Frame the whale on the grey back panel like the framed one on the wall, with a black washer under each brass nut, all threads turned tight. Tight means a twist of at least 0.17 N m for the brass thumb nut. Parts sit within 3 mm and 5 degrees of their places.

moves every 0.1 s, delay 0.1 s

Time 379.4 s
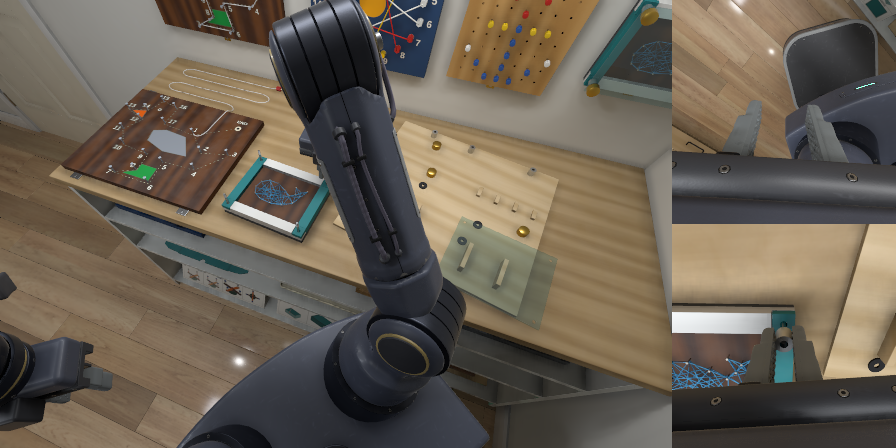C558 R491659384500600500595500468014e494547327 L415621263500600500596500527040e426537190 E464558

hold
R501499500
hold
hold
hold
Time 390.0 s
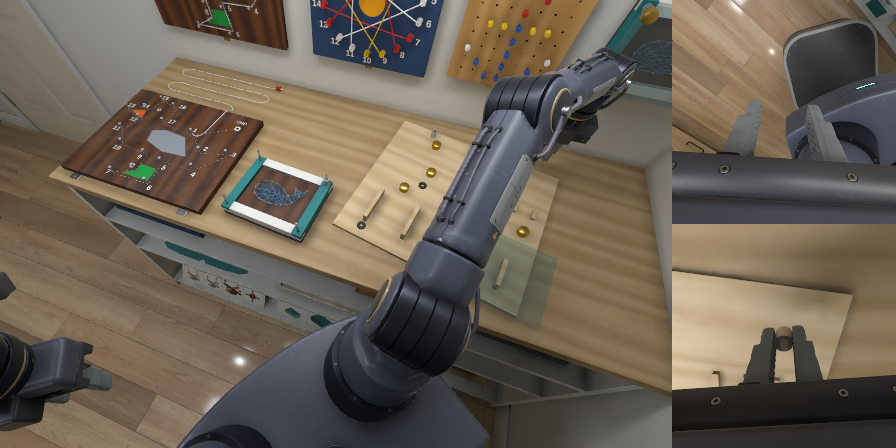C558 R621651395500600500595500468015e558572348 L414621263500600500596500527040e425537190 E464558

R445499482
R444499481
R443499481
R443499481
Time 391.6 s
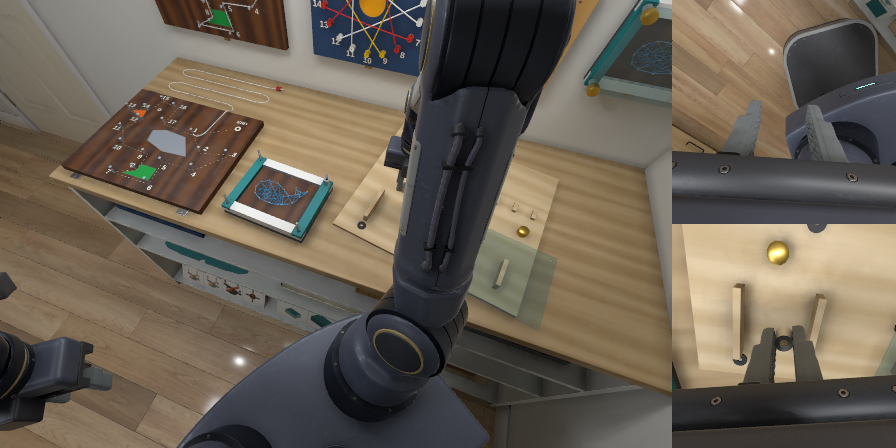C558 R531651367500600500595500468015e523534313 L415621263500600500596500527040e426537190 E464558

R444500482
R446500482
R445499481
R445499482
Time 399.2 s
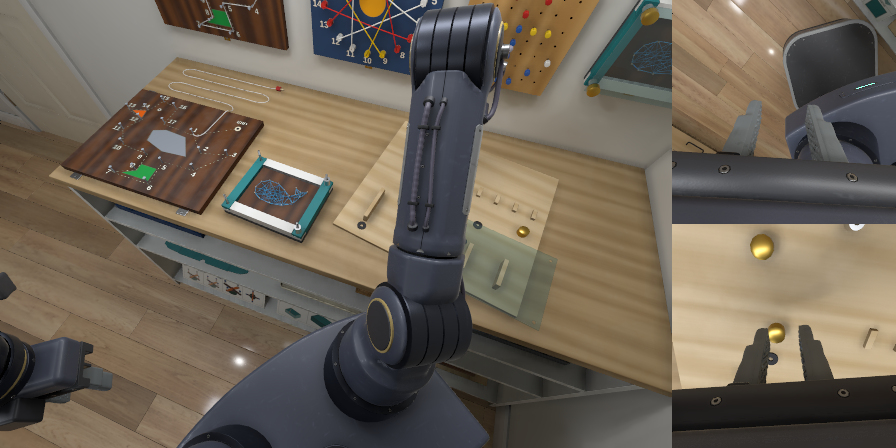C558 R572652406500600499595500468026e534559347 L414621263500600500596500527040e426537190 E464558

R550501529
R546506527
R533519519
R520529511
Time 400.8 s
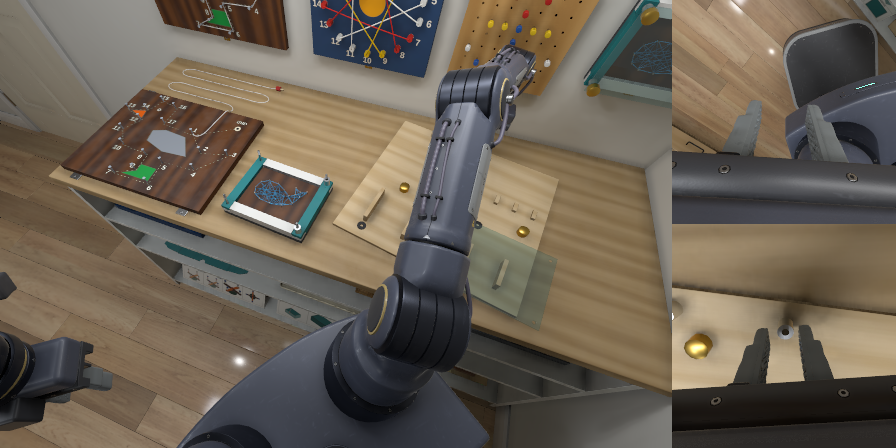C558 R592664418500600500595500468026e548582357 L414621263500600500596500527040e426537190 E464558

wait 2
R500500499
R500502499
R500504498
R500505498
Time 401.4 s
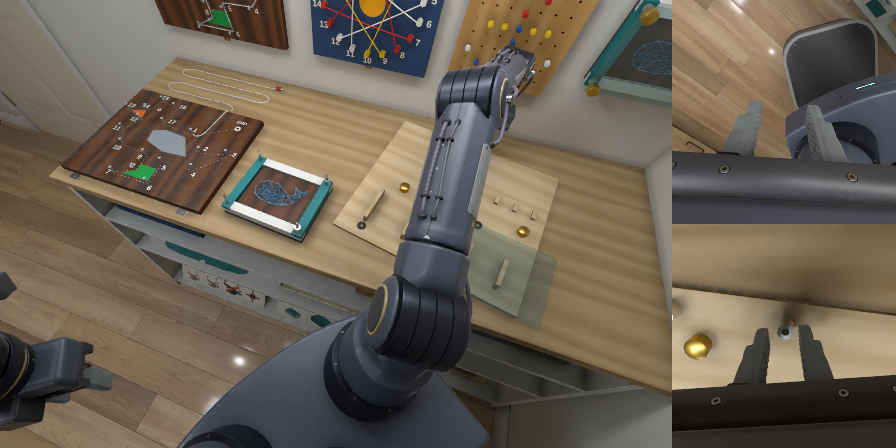C558 R592665418500600500595500468026e548582357 L414621263500600500596500527040e426537190 E464558

R500505498
R500504499
R500504499
R500505499
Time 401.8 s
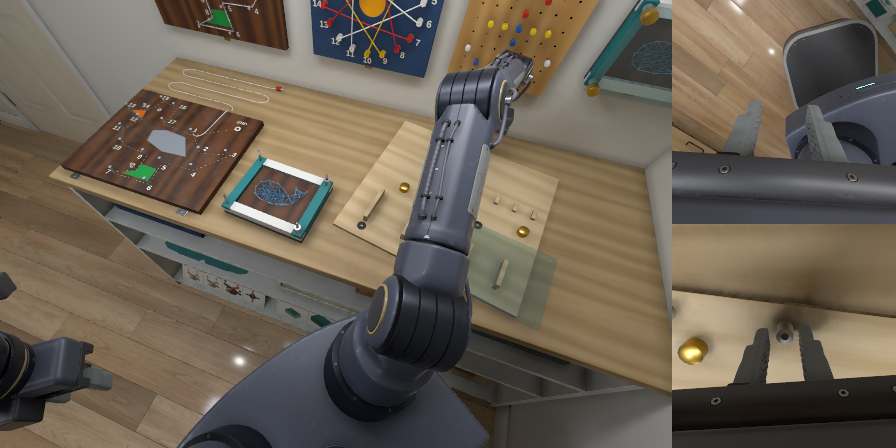C558 R592668417500600500595500468026e549584358 L414621263500600500596500527040e426537190 E464558

R500505499
R500503499
hold
hold
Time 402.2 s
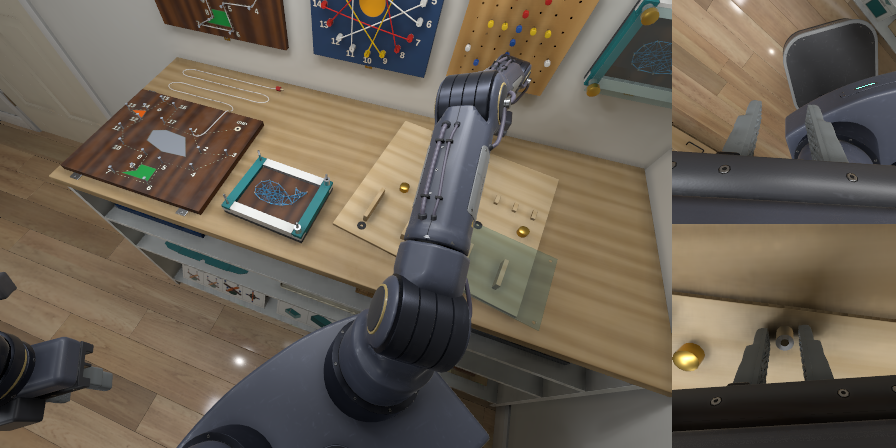C558 R592670418500600500595500468026e549585358 L414621263500600500596500527040e426537190 E464558

R500499498500500500483
hold
hold
hold
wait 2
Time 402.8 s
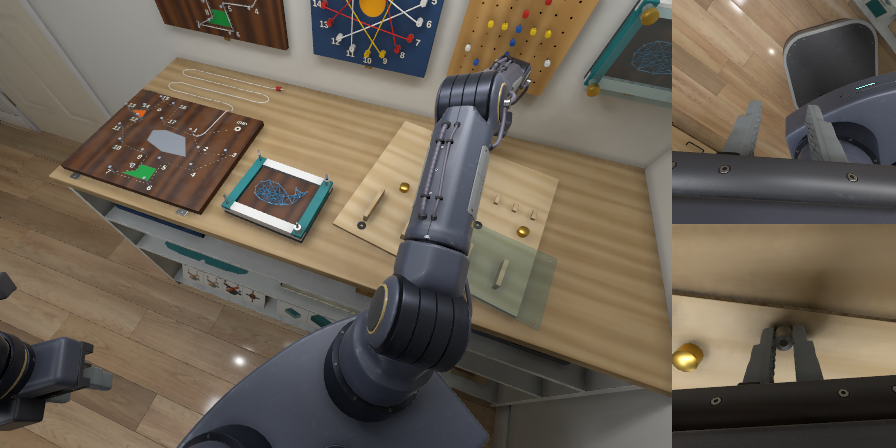C558 R592670417500600500595500468015e549585358 L414621263500600500596500527040e426537190 E464558

R500498499
R500493499500500500494
R500486499e495496499
R499473499e495489497
R498463499
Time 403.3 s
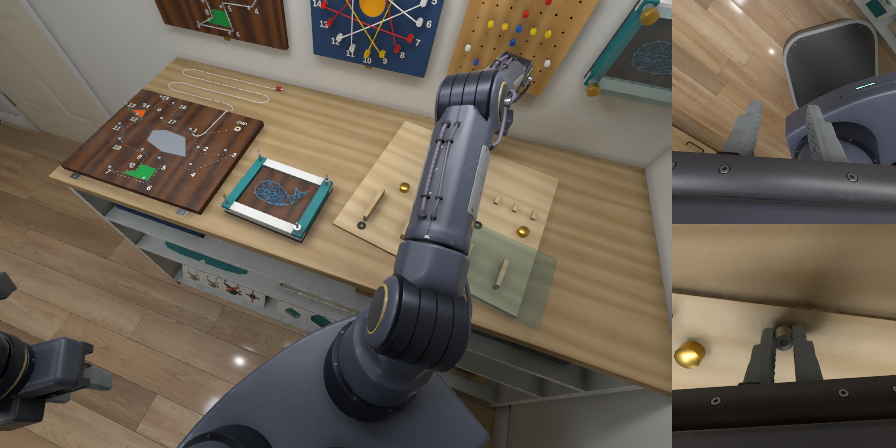C558 R592667417500600500595500468015e548583358 L414621263500600500596500527040e425537190 E464558

R491458498
R479463496
R463476495
R451490495
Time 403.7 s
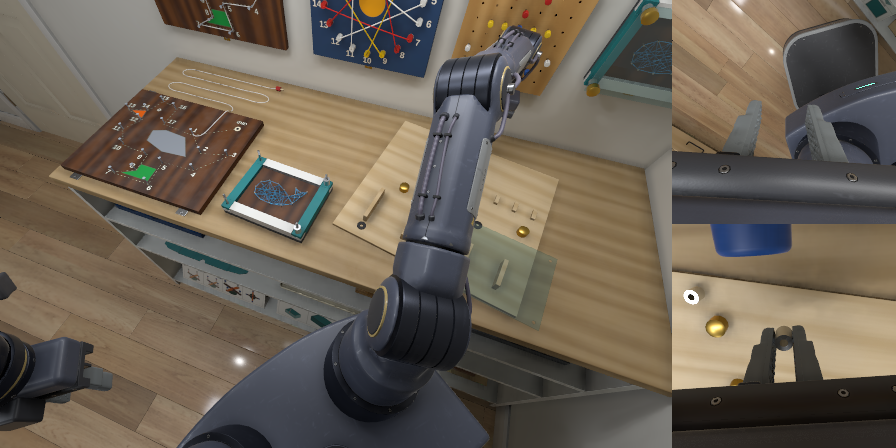C558 R586651417500600500595500468015e542572354 L414621263500600500596500527040e425537190 E464558

R444498494
R442499493
R444499493
R442499493e468484490
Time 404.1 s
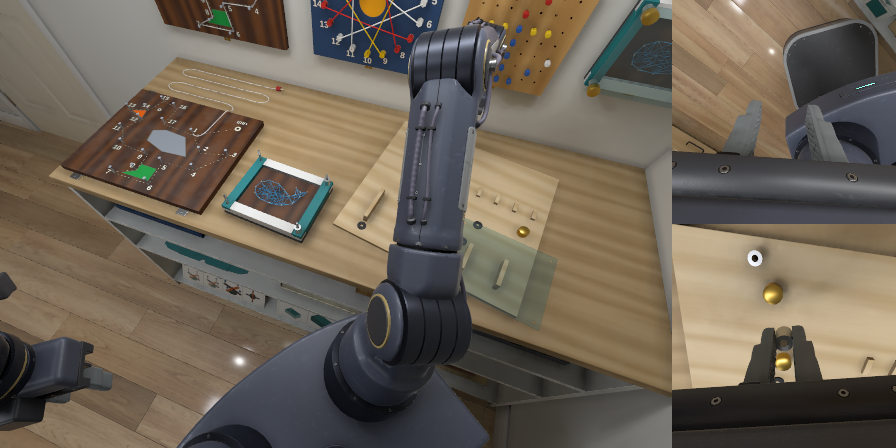C558 R564651415500600500595500468014e529562350 L414621263500600500596500527040e426537190 E464558

R443499494
R443498494
R444499494
R443499493
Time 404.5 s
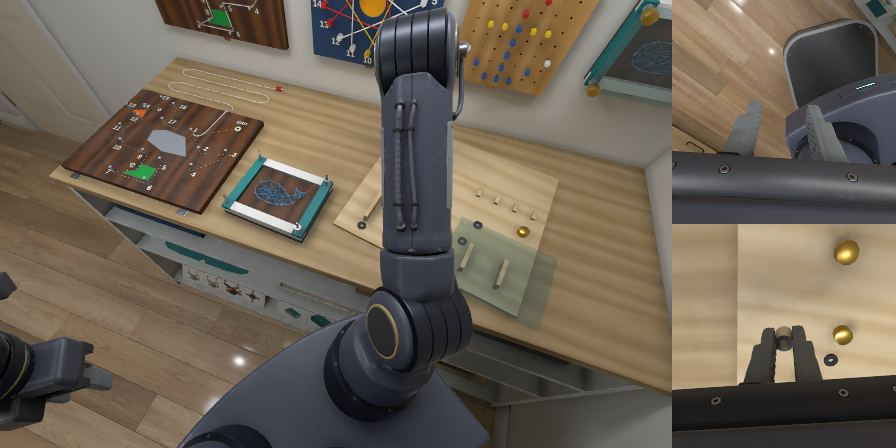C558 R540651413500600500595500468014e517557345 L415621263500600500596500527040e426537190 E464558

R444499494
R443499494
R443499494
R444499494
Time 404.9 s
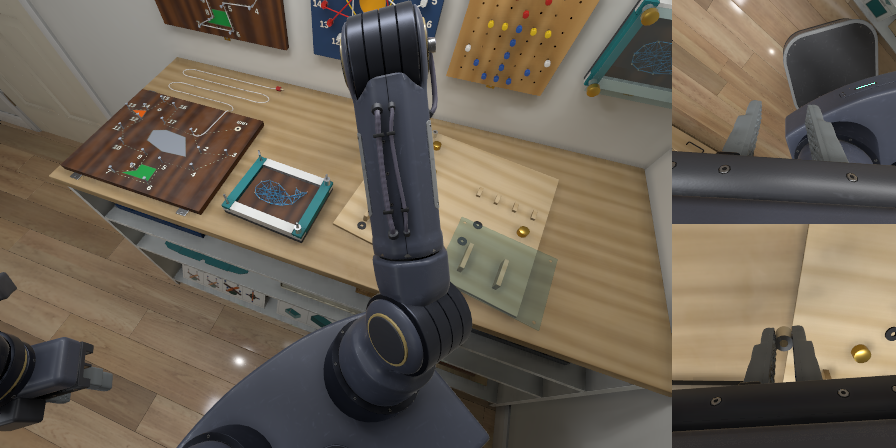C558 R517651411500600500595500468014e507555342 L415621263500600500596500527040e426537190 E464558

R443499494e470503492
R444499494
R444499494
R443499494
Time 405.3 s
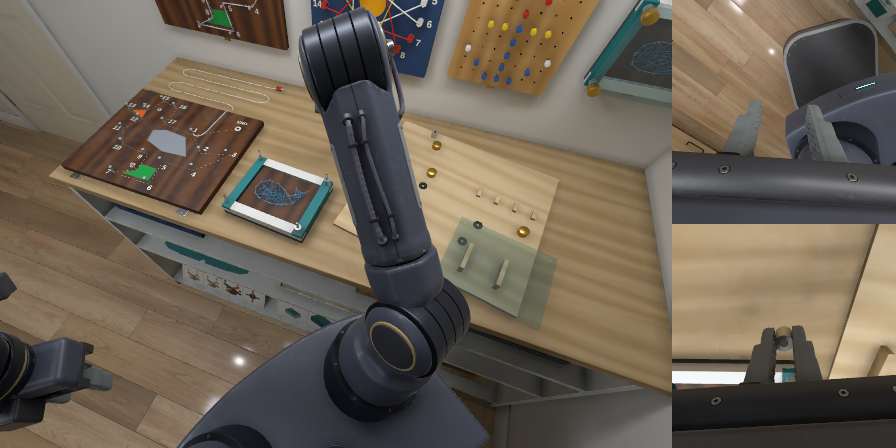C558 R494650409500600500595500468014e496557339 L415621263500600500596500527040e426537190 E464558

R443499494
R444500494
R444500494
R445500494
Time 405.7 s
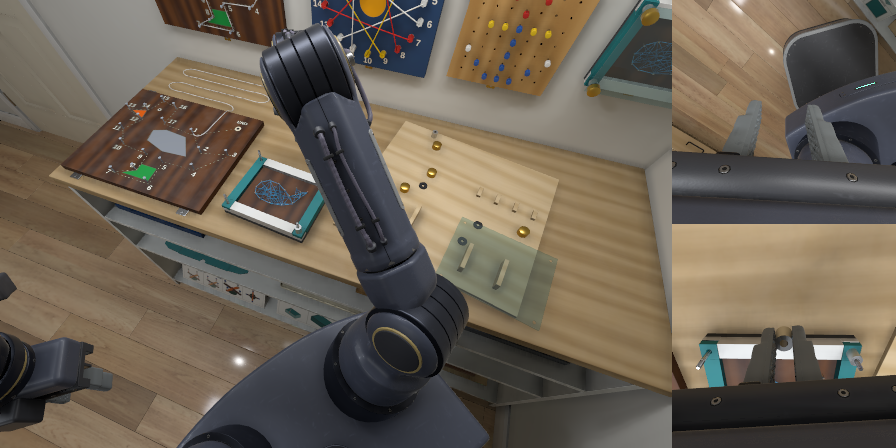C558 R470651407500600500595500468014e485561337 L415621263500600500596500527040e426537190 E464558

R448500494
R454502494
R468505496
R483508498
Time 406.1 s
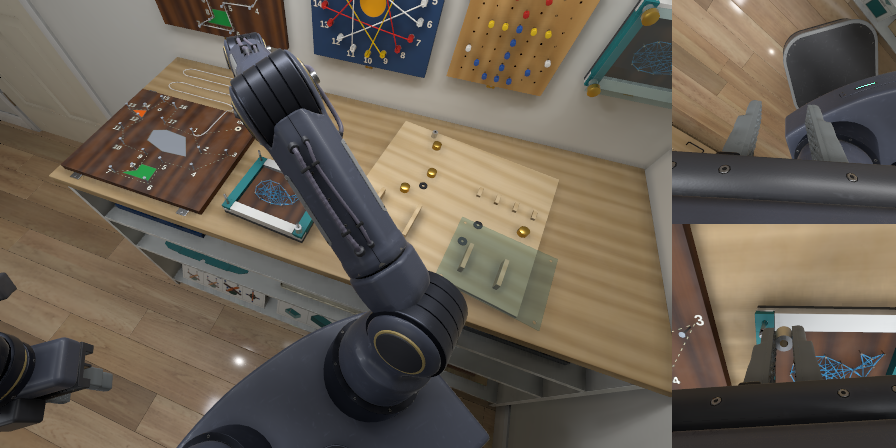C558 R449651405500600500595500468014e477568336 L415621263500600500596500527040e426537190 E464558

R495506499
hold
hold
R501499500
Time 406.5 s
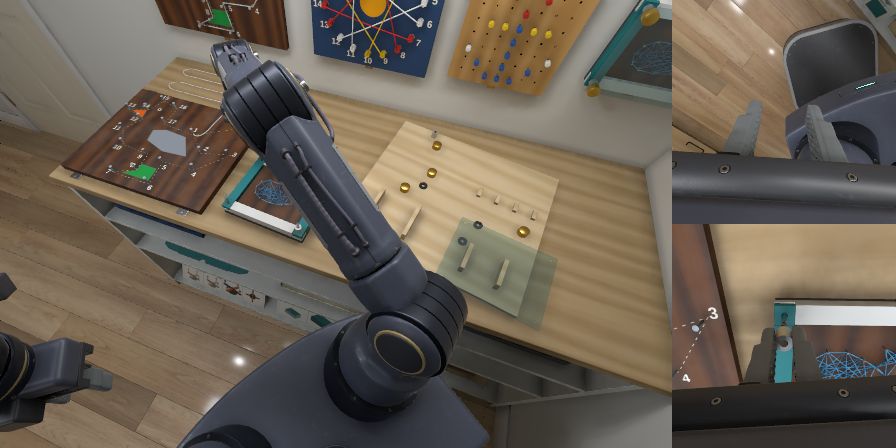C558 R447653405500600500595500468014e476569336 L415621263500600500596500527040e426537189 E464558

hold
R501501500
R501504500
R501505499
R501505499
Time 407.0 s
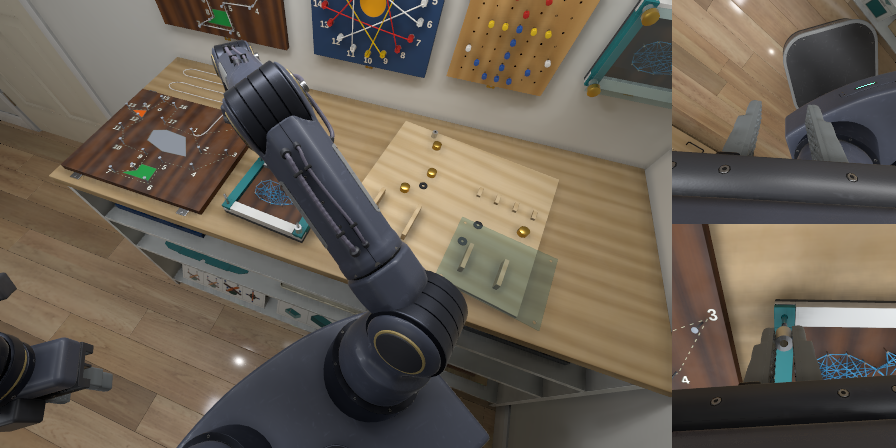C558 R447655405500600500595500468014e476570337 L415621263500600500596500527040e426537190 E464558

R501505499
R501506500
R501506500
R501505499
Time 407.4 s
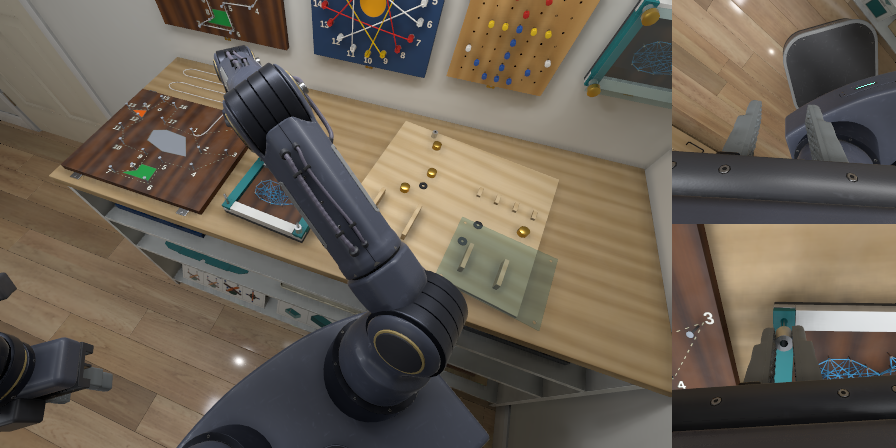C558 R447658405500600500595500468014e476571337 L415621263500600500596500527040e426537190 E464558

R501505499
R500505499
R500505500
R501505500
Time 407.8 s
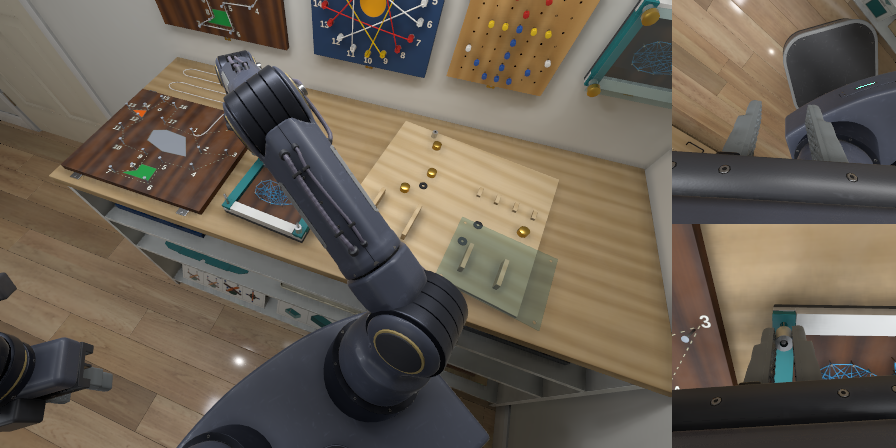C558 R447660405500600500595500468014e475572338 L415621263500600500596500527040e426537190 E464558

R501505499
R501505499
R501505499
R501505500
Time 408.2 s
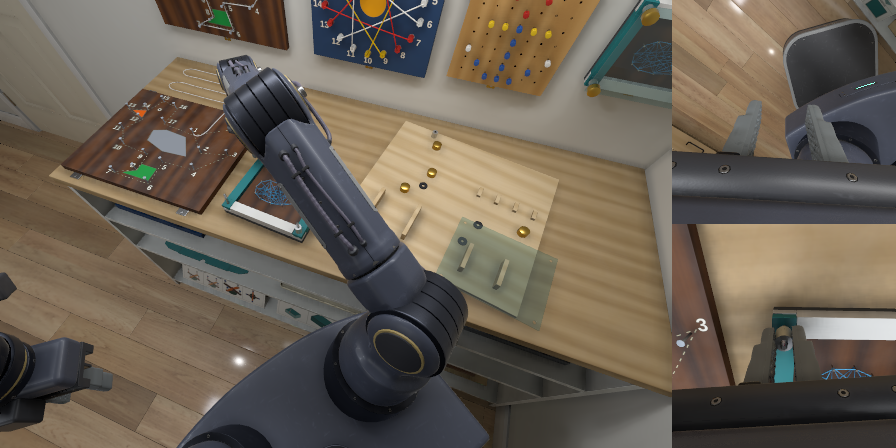C558 R447662405500600500595500468014e475573338 L415621263500600500596500527040e426537190 E464558

R501505499
R501504499
hold
hold
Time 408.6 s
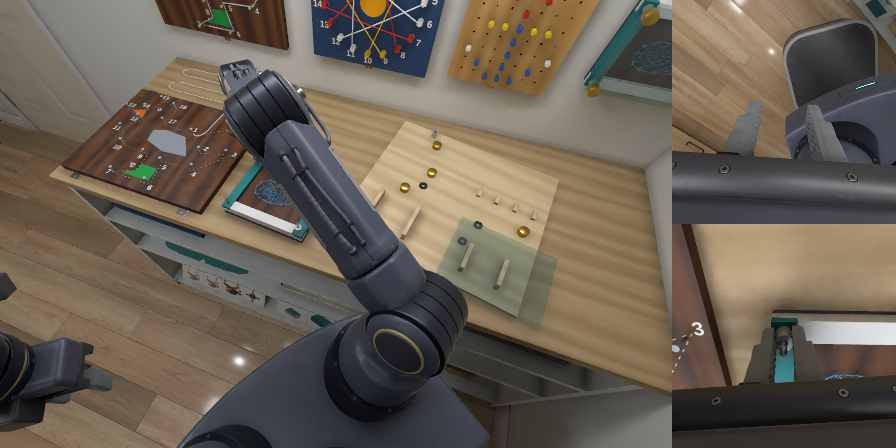C558 R447664405500600500595500468014e475574339 L415621263500600500596500527040e426537190 E464558

hold
hold
hold
R501499500
hold
R501500500
R501500500
hold
R501500500500500500512
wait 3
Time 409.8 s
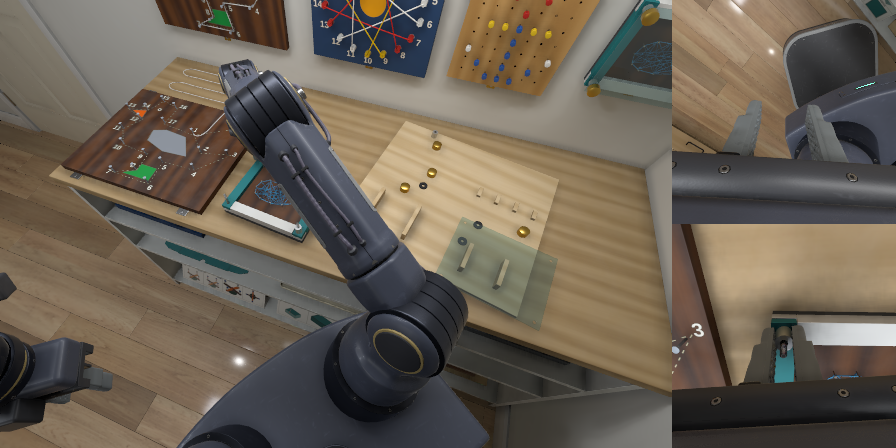C558 R447664405500600500595500468016e475574339 L415621263500600500596500527040e426537190 E464558

hold
hold
R501498499
R501494499e497500497
R501488499e498497496
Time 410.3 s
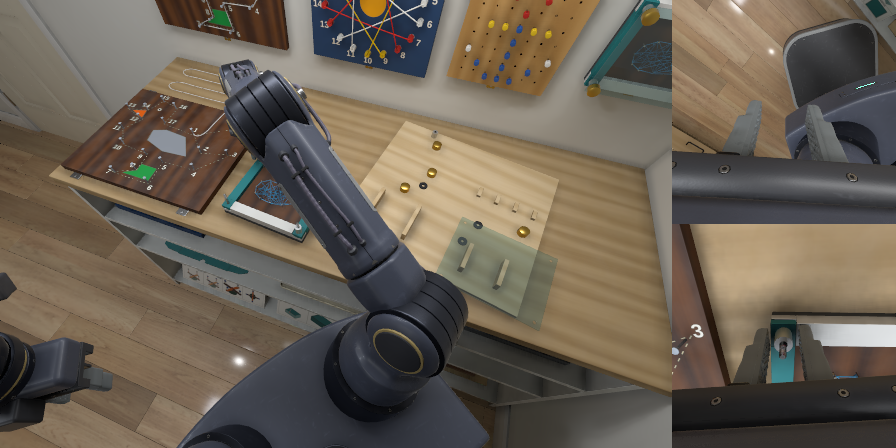C558 R447664405500600500595500468026e474574338 L415621263500600500596500527040e426537189 E464558

R502478500
R506467501
R522470504501500500500
R541483508501501499500
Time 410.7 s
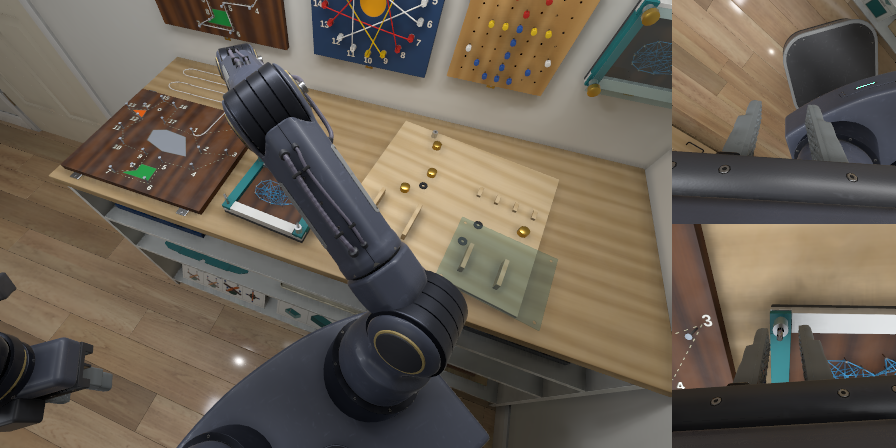C558 R451653406500600500595500468026e477568337 L415621263500600500596500527040e426537190 E464558

R554495512501501499500
R557499513502500499500
R557499513
R557499513502501499500
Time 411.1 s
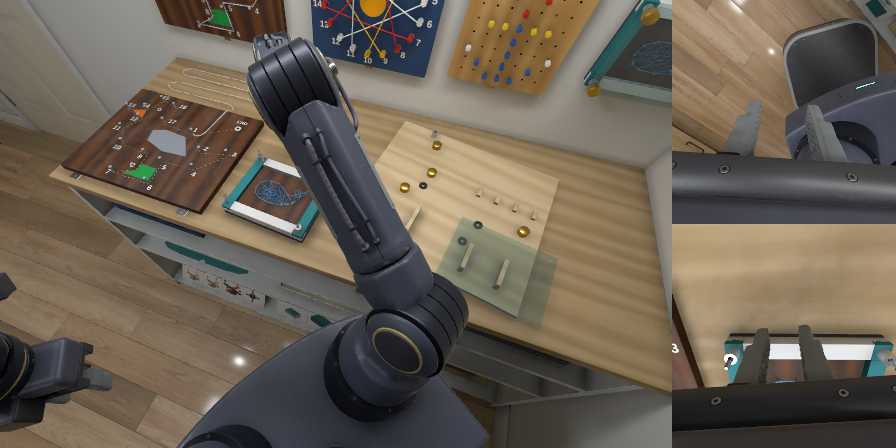C558 R473652411501600502595500468026e487562339 L415621263500600500596500527040e426537190 E464558

R558499513502501499500
R558499512502501499500
R557499512e522498509
R557499513502501499500
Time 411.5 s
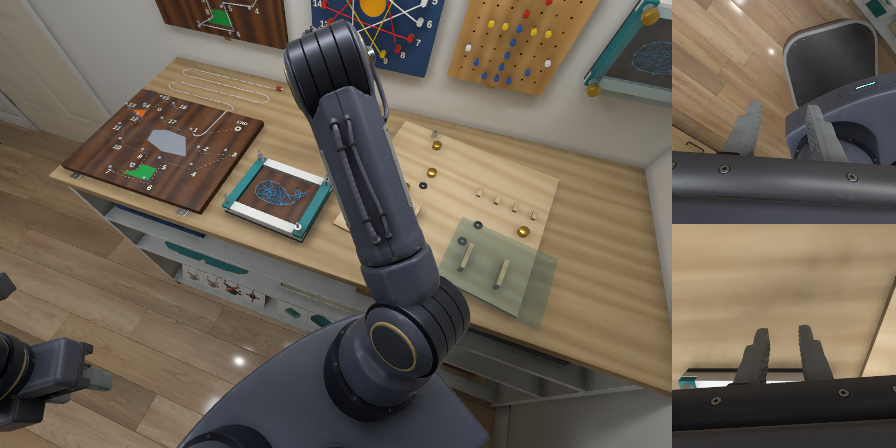C558 R496652416502600505594500466026e497560343 L415621263500600500596500527040e426537190 E464558

R556499513
R556499512502500499500
R557499512502500499500
R556499512503501499500
